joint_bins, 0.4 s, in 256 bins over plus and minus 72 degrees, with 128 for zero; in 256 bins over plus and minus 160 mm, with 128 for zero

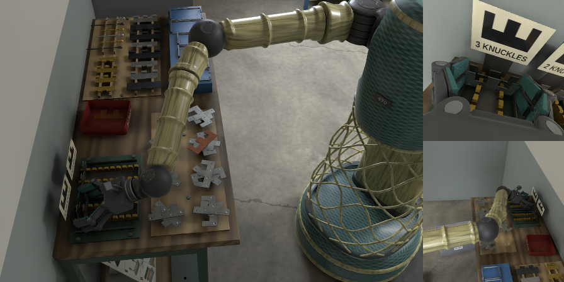R joints 93 28 70 71 29 67 99, 1096 -271 42, 78 -47 -41, -52 -86 0, 99. Torso joints 559. Camera 1198 470 1038, -40 -54 -74, -80 60 -1

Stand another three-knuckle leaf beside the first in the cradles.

128 128 128 128 128 128 128 255 128
